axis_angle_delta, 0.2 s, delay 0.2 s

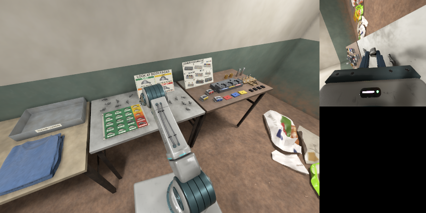R 636 -96 82, -14 -80 -58, 6 58 -81, 20. Base. Camera 4 130 756, 71 -18 -68, -24 -97 0

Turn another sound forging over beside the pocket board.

position: 0.1 2.1 0.0; rotation: 0.02 0.81 0.58 17.9; gripper: 1.8
